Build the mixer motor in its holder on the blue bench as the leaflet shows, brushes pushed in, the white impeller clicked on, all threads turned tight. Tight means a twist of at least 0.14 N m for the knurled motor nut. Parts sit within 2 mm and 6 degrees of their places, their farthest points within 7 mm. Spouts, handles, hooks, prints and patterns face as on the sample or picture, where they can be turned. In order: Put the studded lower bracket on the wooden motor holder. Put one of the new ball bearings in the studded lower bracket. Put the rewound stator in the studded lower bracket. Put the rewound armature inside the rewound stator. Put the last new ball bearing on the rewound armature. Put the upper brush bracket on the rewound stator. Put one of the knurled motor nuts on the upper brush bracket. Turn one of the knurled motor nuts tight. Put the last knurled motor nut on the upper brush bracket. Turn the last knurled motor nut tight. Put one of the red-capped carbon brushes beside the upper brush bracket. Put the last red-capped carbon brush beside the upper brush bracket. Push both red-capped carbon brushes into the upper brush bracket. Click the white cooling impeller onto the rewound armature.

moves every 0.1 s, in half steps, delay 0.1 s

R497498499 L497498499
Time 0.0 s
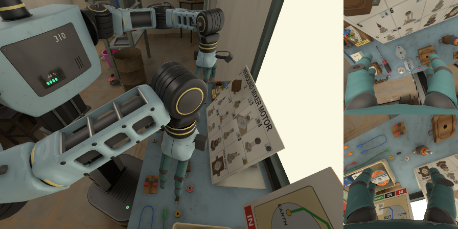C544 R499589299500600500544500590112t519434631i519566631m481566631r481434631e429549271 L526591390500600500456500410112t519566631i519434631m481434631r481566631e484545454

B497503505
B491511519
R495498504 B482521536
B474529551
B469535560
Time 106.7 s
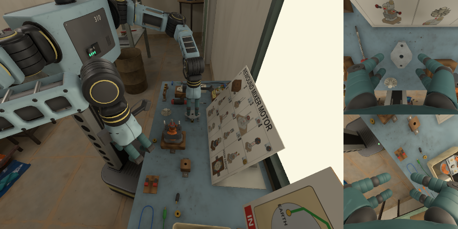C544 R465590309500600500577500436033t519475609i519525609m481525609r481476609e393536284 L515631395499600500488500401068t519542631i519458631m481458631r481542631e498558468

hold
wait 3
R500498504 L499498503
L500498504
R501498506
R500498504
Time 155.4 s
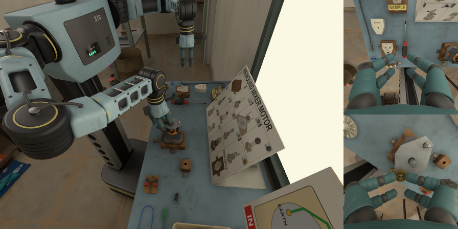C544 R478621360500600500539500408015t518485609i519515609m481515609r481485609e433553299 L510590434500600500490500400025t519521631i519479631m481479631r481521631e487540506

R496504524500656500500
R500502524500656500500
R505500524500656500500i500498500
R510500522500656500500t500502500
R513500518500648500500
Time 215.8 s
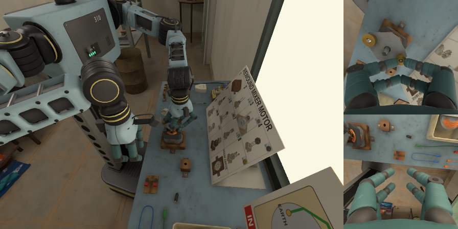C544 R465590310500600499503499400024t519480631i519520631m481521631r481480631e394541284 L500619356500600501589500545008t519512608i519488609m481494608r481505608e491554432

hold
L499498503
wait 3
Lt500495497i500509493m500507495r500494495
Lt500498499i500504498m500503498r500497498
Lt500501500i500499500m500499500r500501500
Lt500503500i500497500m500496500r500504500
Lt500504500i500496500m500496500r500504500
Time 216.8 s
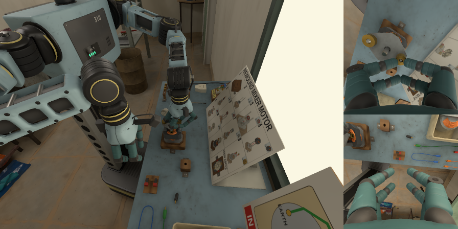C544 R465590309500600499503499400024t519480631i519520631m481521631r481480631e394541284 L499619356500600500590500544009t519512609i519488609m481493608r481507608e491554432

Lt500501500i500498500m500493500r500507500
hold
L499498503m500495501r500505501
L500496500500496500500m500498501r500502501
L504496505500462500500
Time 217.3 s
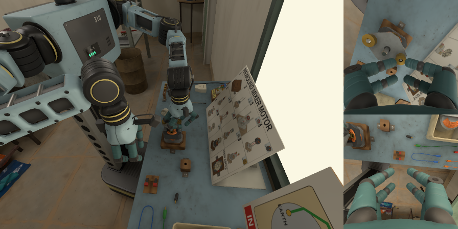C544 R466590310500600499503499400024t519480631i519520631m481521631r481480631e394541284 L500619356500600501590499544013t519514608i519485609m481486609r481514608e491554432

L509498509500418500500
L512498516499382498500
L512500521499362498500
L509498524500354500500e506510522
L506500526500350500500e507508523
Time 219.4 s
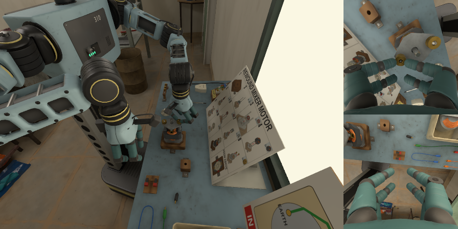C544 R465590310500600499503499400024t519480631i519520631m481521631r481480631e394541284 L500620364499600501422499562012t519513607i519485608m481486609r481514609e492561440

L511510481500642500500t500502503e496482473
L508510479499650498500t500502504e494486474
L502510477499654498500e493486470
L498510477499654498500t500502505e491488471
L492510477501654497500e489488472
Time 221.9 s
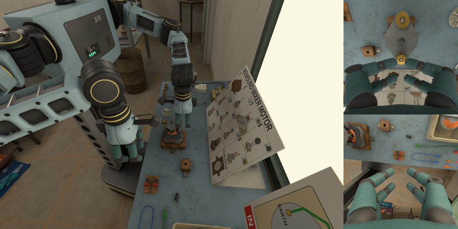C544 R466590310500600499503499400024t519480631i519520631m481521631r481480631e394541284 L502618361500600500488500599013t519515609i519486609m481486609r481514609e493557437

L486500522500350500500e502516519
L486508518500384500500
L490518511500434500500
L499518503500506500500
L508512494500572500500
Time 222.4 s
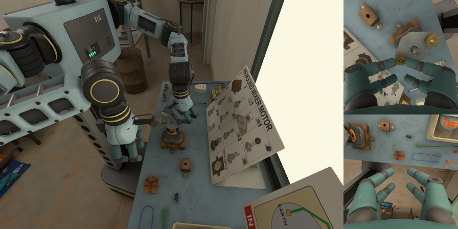C544 R465590310500600499503499400024t519480631i519520631m481521631r481480631e394541284 L500619364500600500422500563013t519515609i519486609m481486609r481514609e493560440

L512508488500618500500
L511508481500642500500
L508506479500650500500e494480469
L502506477499654498500i500499502e494480468
L498504477499656498500e493480470
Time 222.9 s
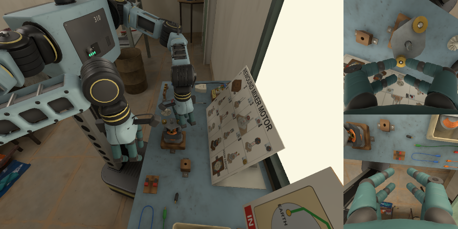C544 R465590310500600499503499400024t519480631i519520631m481521631r481480631e394541284 L502621361499600500479500598014t519515609i519485608m481486609r481514609e492558437

L492502479499656498500
L486500480499656498500t500498500i500501501
L482498484499650498500
L484492490499616498500i500502500
L489482496500566500500i500502499
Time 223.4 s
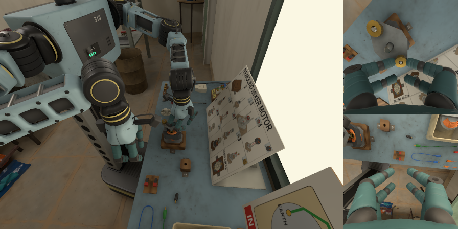C544 R466590310500600499503499400024t519480631i519520631m481521631r481480631e394541284 L501621357500600500575500567016t519516610i519484610m481486609r481514609e491555432

L499482503500494500500t500498499
L509484509500428500500t499497498i500503498e504494503
L514492515500382500500e504500509
L514496520500360500500t500500499i500500499e505504511
L509498524500352500500t500501500e506510517
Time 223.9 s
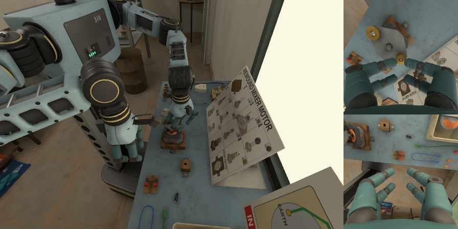C544 R465590309500600499503499400024t519480631i519520631m481521631r481480631e394541284 L501619357500600500572500569011t518513609i519486609m481486609r481514609e492554433

L506500526500348500500e506512522
L502500528500346500500t500501501
L496500529500346500500
L491498527500346500500
L484500523500350500500
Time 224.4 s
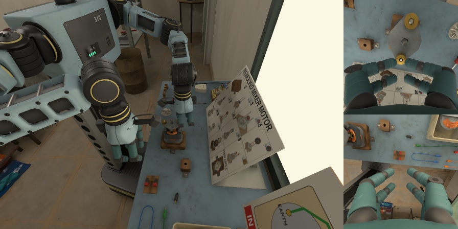C544 R466590310500600500503499400024t519480631i519520631m481521631r481480631e394541284 L502619362500600500468500595013t518514609i519485609m481486609r481514609e493558438

L488506517500384500500e500516513
L492518511500434500500
L501518502500506500500
L508512494500572500500
L512508488500618500500
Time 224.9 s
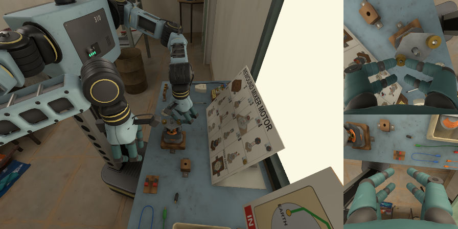C544 R465590310500600499503499400024t519480631i519520631m481521631r481480631e394541284 L500620364500600500422500563013t518514609i519486608m481486609r481514609e493560440

L511506481500642500500i500500501
L508506479500650500500e494480469
L502504477499654498500i500501501
L496502478499656498500i500501501
L492500477499654498500
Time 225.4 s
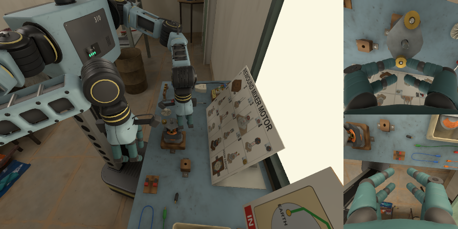C544 R466590310500600499503499400024t519480631i519520631m481521631r481480631e394541284 L502621360500600500500500600015t518516610i519484609m481486609r481514609e492557436

L486500480500652500500t501498499i500502500
L482498484500650500500e493486481
L484490490500616500500
L489482496t500497499
L499480503499494498500i500503499
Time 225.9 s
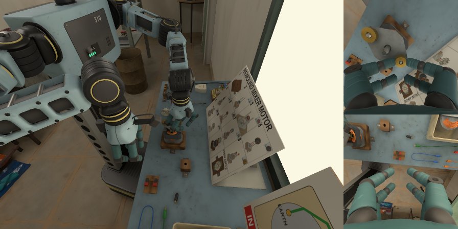C544 R466590309500600499503499400024t519480631i519520631m481521631r481480631e394541284 L500621356500600500587500549016t519516610i519484610m481486609r481514609e491554431

L509484509499428498500i500503498
L512492516500382500500
L514498520500360500500t500501500i500500499e504508514
L511498523500350500500i500499500e506508517
L507498528500348500500e508510521
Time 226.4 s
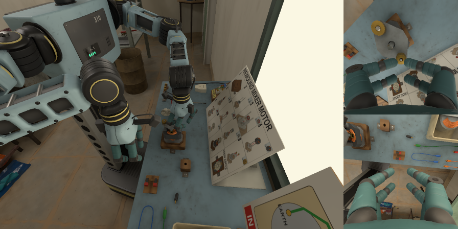C544 R465590309500600499503499400024t519480631i519520631m481521631r481480631e394541284 L501619357500600500557500582010t519513609i519487609m481486609r481514609e492555433

L500498529500346500500e507514523
L496500529500348500500e505516524
L491500527500346500500e504518522
L486500522500350500500e501518521
L486508518500384500500
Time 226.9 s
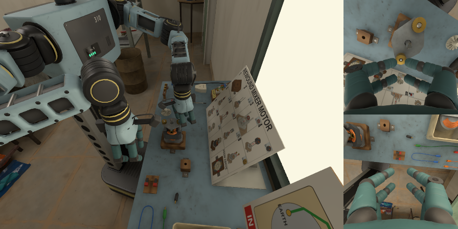C544 R465590310500600499503499400024t519480631i519520631m481521631r481480631e394541284 L501619363500600501449500586012t519514609i519486609m481486609r481514609e493558439

L492516511
L501518502500506500500
L508512494500572500500
L512510488500618500500
L511508481500642500500
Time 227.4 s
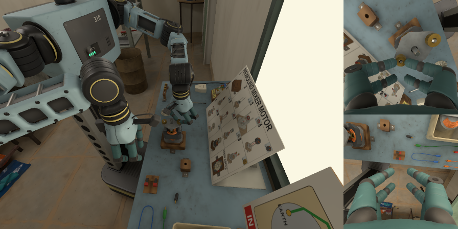C544 R465590310500600499503499400024t519480631i519520631m481521631r481480631e394541284 L501620364500600500429500571012t519514608i519486608m481486609r481514609e493559439

L508506479500652500500e493482472
L503506479499654498500t500501502e494480469
L498506477499656498500i500500502
L492506477499656498500
L486502480499656498500
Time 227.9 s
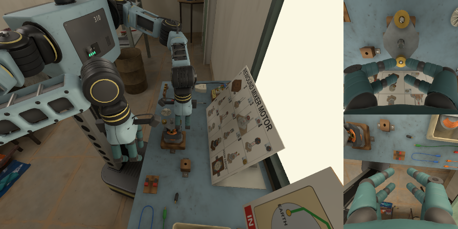C544 R465590310500600499503499400024t519480631i519520631m481521631r481480631e394541284 L502621359500600500520500598015t519516609i519485609m481486609r481514609e492556435

L482500484499652498500t499498500
L484498490499616498500
L489500496500570500500i500502499
Lt500498499
hold
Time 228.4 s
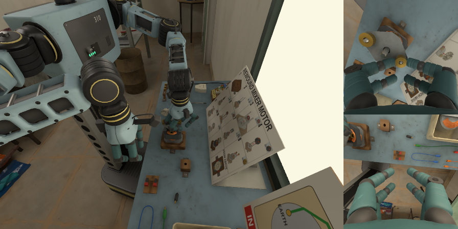C544 R465590310500600499503499400024t519480631i519520631m481521631r481480631e394541284 L500621356500600500589500545016t518516611i519484611m481486609r481514609e491555432

Lt500497498i500502498
hold
L498498501i500503498
L498490501i500503498
L498480501500496500500t500497498
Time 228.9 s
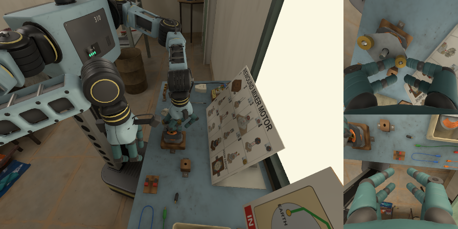C544 R466590310500600499503499400024t519480631i519520631m481521631r481480631e394541284 L499621356500600500591500541015t518515610i519484610m481486609r481514609e491555431

L503480505500462500500i500504498e504488505
L510484511500418500500e505492506
L514492515500380500500i500502499e505500511
L514496520500358500500t501500500i500499500e505506515
L511498523500350500500t500502501i500498501
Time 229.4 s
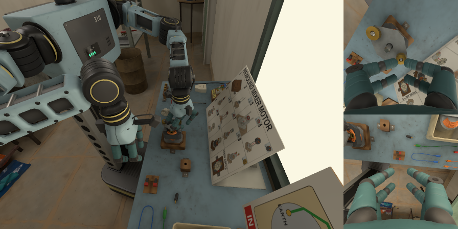C544 R465590309500600499503499400024t519480631i519520631m481521631r481480631e394541284 L501619357500600500572500569009t518513608i519487608m481486609r481514609e492554433

L507500528500348500500t500502501
L500500529500348500500
L496500529500348500500
L491498527500346500500e505516524
L486500522500350500500e502514519
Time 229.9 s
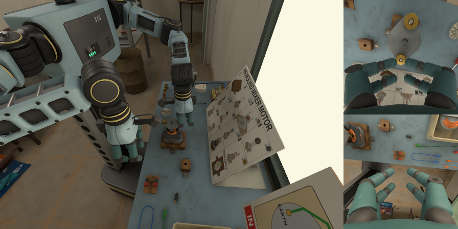C544 R466590310500600499503499400024t519480631i519520631m481521631r481480631e394541284 L502619361500600500478500598013t518514609i519486609m481486609r481514609e493557437

L488506517500384500500
L492516511
L499518503500504500500
L506514495500572500500
L511512486502618499500
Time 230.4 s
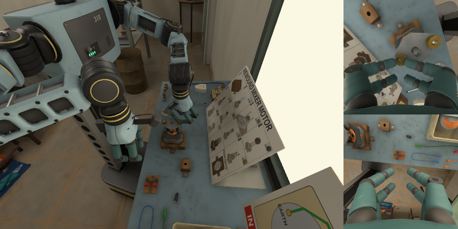C544 R465590310500600499503499400024t519480631i519520631m481521631r481480631e394541284 L500620364500600500422500563012t518514608i519486609m481486609r481514609e493559440

L511510481502642499500
L508508479502652499500t500502503e493484470
L505508478500654500500e493482470
L500508476499656498500t500502504e493484470
L494504478499656498500e492486473
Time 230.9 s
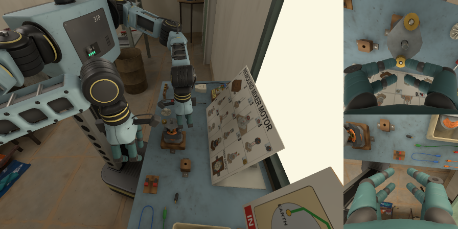C544 R465590310500600499503499400024t519480631i519520631m481521631r481480631e394541284 L502621360500600501499499600014t518515609i519485609m481486609r481514609e492557436

L486500480499656498500e492488477
L482498486499650498500e494488483
L482490491500616500500t500498499i500502500
L489482496500568500500
L499480503500494500500t501497498
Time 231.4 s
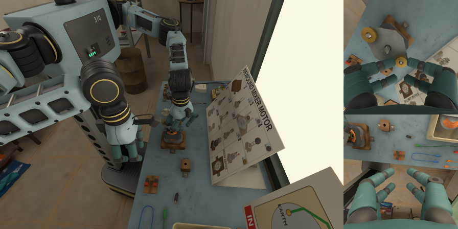C544 R465590309500600499503499400024t519480631i519520631m481521631r481480631e394541284 L500621356500600500585500553017t518517611i519484610m481486609r481514609e491554432

L509484509500428500500i500503499
L512492516500382500500t501497498i500502499
L515498522500358500500t500500499i500500499e505508515
L511500523500350500500e507508519
L506500526500348500500e508508521
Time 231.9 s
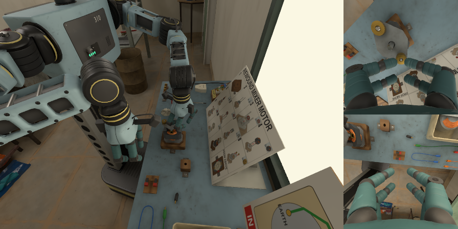C544 R465590309500600499503499400024t519480631i519520631m481521631r481480631e394541284 L502619358500600501549500587012t519514609i519486609m481486609r481514609e492554434

L500498529500348500500
L496498529500348500500
L491498527500346500500
L486500522500350500500
L488508517500384500500
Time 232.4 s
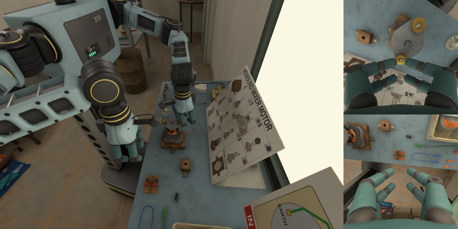C544 R465590310500600499503499400024t519480631i519520631m481521631r481480631e394541284 L502619362500600500458500591013t519514609i519486609m481486609r481514609e493557438

L492518511e498512505
L499518503500506500500
L508512494500572500500
L512508488500618500500
L511506481500642500500t500500501
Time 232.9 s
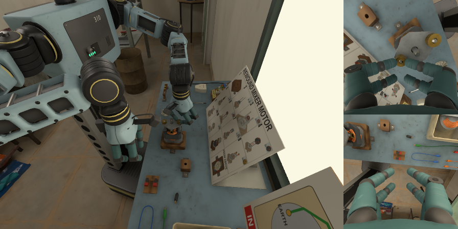C544 R465590310500600499503499400024t519480631i519520631m481521631r481480631e394541284 L501620364500600500429500571012t519514608i519486608m481486609r481514609e493559440

L508506479499650498500i500500502e494480469
L502506477499654498500t500500502
L496504478499656498500i500500502
L492504477499656498500
L486502480499656498500
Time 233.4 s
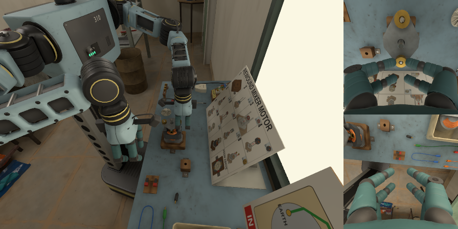C544 R465590310500600499503499400024t519480631i519520631m481521631r481480631e394541284 L502621359500600500520500598015t519516610i519484610m481486609r481514609e492556435

L482500484499652498500
L484492490499616498500
L489482496t499498499i500502499
L499480503500494500500e504486498
L509484509500428500500t499497498e504490505
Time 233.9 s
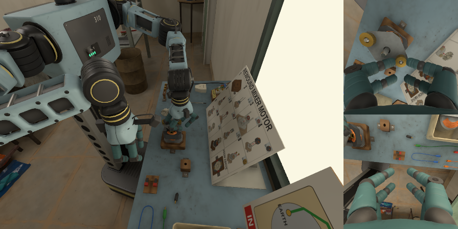C544 R466590310500600499503499400024t519480631i519520631m481521631r481480631e394541284 L500621356500600500589500545016t519516611i519484611m481486609r481514609e491554432

L514492515500382500500e504500509
L514498520500358500500t500500499e504506514
L511498523500350500500
L507498528500348500500
L500498529500348500500
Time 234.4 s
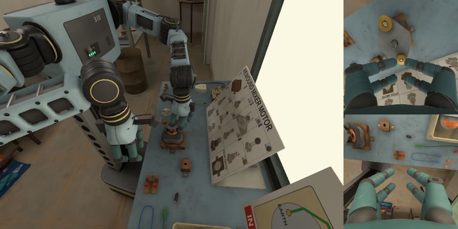C544 R465590309500600499503499400024t519480631i519520631m481521631r481480631e394541284 L502619358500600500539500592012t518514609i519486609m481486609r481514609e492554434

L495500527500348500500e507512523
L491500527500346500500
L486500522500350500500
L488506517500384500500
L492516511
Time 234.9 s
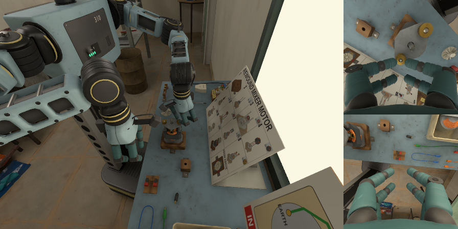C544 R465590309500600500503499400024t519480631i519520631m481521631r481480631e394541284 L501619363500600501441500580012t518514609i519486609m481486609r481514609e494557439

L501518502500504500500
L508514494500572500500i500499500
L512510488500618500500t501501501
L512508483500642500500t501501502e494484474
L508506479500652500500e493482470
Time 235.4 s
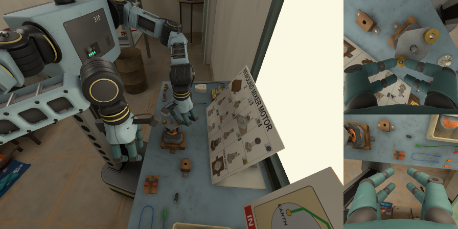C544 R465590310500600499503499400024t519480631i519520631m481521631r481480631e394541284 L501621363500600500442500582012t518514608i519486608m481486609r481514609e493558439

L503504479500654500500t500500502e492482469
L496502478499656498500e492486469
L492500477499654498500e491486471
L484500481499654498500t500498500i500502500e492488477
L482500484499650498500e493490481
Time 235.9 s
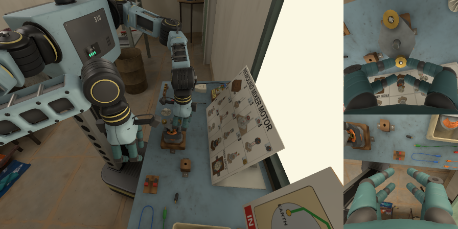C544 R466590310500600499503499400024t519480631i519520631m481521631r481480631e394541284 L501621358500600500550500586016t519516610i519484609m481486609r481514609e491555433

L484500490500616500500t500498499
L489500496500570500500t500498499
Lt500497499
Lt500497498i500503499
hold
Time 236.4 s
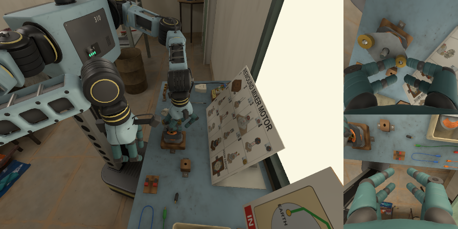C544 R466590310500600499503499400024t519480631i519520631m481521631r481480631e394541284 L499621356500600500591500542015t519516610i519484610m481486609r481514609e491554431

hold
L498490501
L499480503500492500500
L505480506500454500500i500504498
L510484511500408500500t499497498
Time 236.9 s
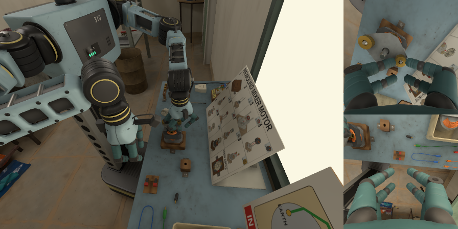C544 R466590310500600499503499400024t519480631i519520631m481521631r481480631e394541284 L499621356500600500591500542015t519515610i519484610m481486609r481514609e491553431

L514494515500374500500i500502499
L513498523500356500500t500501500i500499500e506508517
L510498526500350500500e509506518
L507498528500348500500t501502501i500498501
L499500527500348500500t500501501
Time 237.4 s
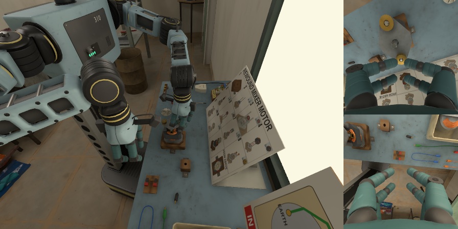C544 R466590309500600499503499400024t519480631i519520631m481521631r481480631e394541284 L502619359500600500535500594011t518513608i519487609m481486609r481514609e492554434

L495500527500348500500
L490500525500346500500
L486500522500354500500e503514521
L487508515500392500500
L491518509500446500500
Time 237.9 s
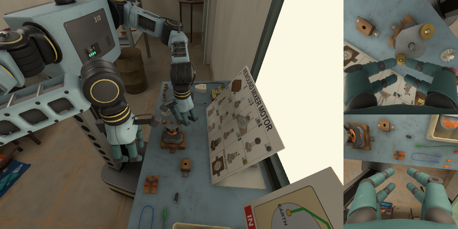C544 R465590310500600499503499400024t519480631i519520631m481521631r481480631e394541284 L501619363500600500437500578013t518515609i519486609m481486609r481514609e493558439

L503518501500520500500
L508512494500582500500
L511510486500624500500
L511508481502644499500
L508506479501652497500e492484469
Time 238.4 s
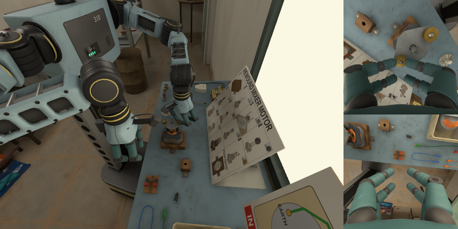C544 R465590310500600499503499400024t519480631i519520631m481521631r481480631e394541284 L501621363499600500445500584013t518515609i519485608m481486609r481514609e493558439

L502504477499654498500e492482469
L496500478499656498500e493482470
L490500478499654498500e492486473
L484500481500654500500i500502500e490490474
L482498486500646500500e492492479
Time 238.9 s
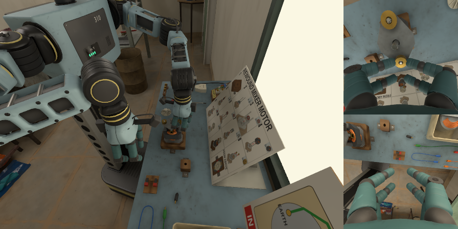C544 R466590310500600499503499400024t519480631i519520631m481521631r481480631e394541284 L502622358500600500545500589016t518516610i519484610m481486609r481514609e492555433

L485488492500608500500t500498499
L492480497500554500500i500502499
L502482504500480500500t501497499
L510486511500416500500i500503498
L512494516500376500500i500501499
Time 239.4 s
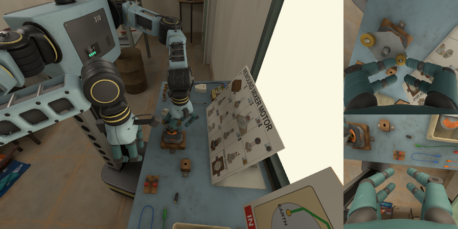C544 R466590309500600499503499400024t519480631i519520631m481521631r481480631e394541284 L500620356500600500588500547013t519515609i519485610m481486609r481514609e491553431

L513498523500356500500t500501500e507506514
L509498524500350500500i500499500e508506521
L506498526500348500500t499501500e508508523
L499498527500348500500e507512523
L495500527500348500500e507514523
